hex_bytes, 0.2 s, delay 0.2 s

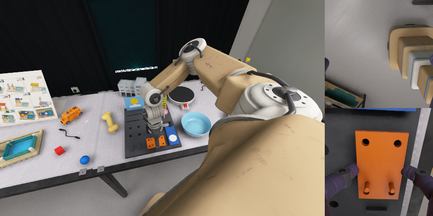R -33 588 339, 0 100 0, 22 0 -98, 51, tips 0 -33 145, 0 35 146. L -523 241 -107, 0 100 0, 64 0 77, 126, tips 0 75 146, 0 -74 147. Base. Head -50 45. Camera 1376, 0 71 71, 100 0 0

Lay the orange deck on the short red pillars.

7526926828027FC83CB738008008008008008007FA8037FD800800800000800800800800800800800800800800800
